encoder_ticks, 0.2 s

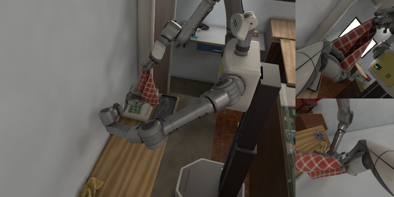R joints 168 19 -139 128 133 25 -17, 507 128 582, 61 9 -79, -14 99 0, 0, tips 18 45 135, 27 52 135, 8 54 137, -12 52 132. L joints 58 55 -83 74 -6 90 140, 497 176 405, -93 -36 -10, -34 93 -16, 9, tips 16 -36 134, 25 -61 136, 6 -61 136, -11 -62 131. Torso joints 906. Base. Camera 178 1222 1371, 21 -72 -66, -96 -29 1
3961,2259,464,3506,3567,2333,1849,0,18,45,135,27,52,135,8,54,137,-12,52,132,2703,2676,1103,2894,1981,3076,3637,9,16,-36,134,25,-61,136,6,-61,136,-11,-62,131,906,0,0,2048

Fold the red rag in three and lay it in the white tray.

3961,2259,464,3506,3566,2333,1849,0,21,74,122,21,38,129,6,43,131,-12,52,132,2703,2673,1103,2895,1981,3073,3639,1,17,-40,135,25,-56,136,6,-55,136,-11,-57,131,906,0,0,2048
